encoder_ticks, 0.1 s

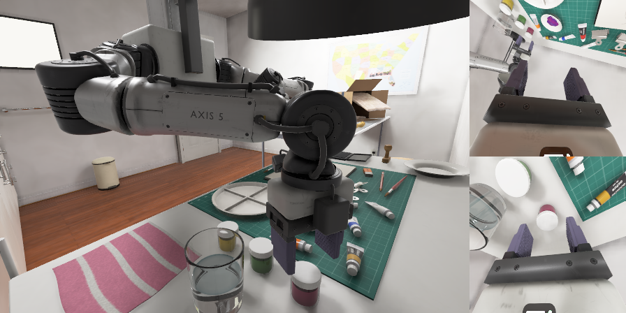R joints 70 39 -78 65 77 -83 59, 639 -339 837, 0 0 -100, 56 83 0, 60. L joints 72 34 -84 130 38 -62 72, 441 -10 973, 50 -59 -64, 58 77 -25, 65. Torso joints 375. Base. Camera 712 -590 1042, -58 77 -27, 81 59 -5
2850,2494,1163,2785,2921,1099,2715,60,2871,2434,1088,3532,2477,1342,2871,65,375,0,0,2048

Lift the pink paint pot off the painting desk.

2845,2492,1162,2779,2919,1105,2711,60,2871,2435,1089,3532,2478,1342,2871,65,375,0,0,2048
